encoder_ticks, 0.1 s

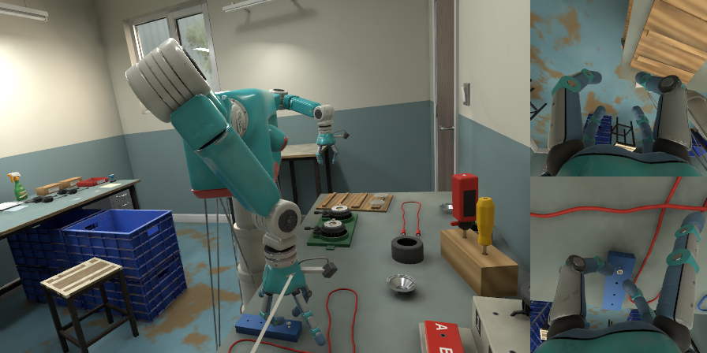R joints -3 111 -56 128 -116 32 2, 159 -514 33, -1 -1 -100, -77 -64 1, 21, tips 0 -17 111, 93 0 112, 0 17 111, -96 0 109. L joints 39 95 -52 130 -94 74 -2, 310 401 152, -1 0 -100, 65 -76 0, 64, tips 0 39 123, 39 0 123, 0 -38 123, -39 0 123. Torso joints 514. Base. Camera 231 -1069 453, -14 96 -23, 98 11 -13
2013,3306,1411,3506,730,2415,2069,21,0,-17,111,93,0,112,0,17,111,-96,0,109,2489,3127,1458,3530,982,2889,2028,64,0,39,123,39,0,123,0,-38,123,-39,0,123,514,0,0,2048

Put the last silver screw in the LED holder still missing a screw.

2009,3275,1409,3490,705,2425,2078,20,0,-17,111,96,0,108,0,17,112,-95,0,109,2489,3128,1458,3530,982,2889,2027,64,0,38,123,39,0,123,0,-38,123,-40,0,123,514,0,0,2048
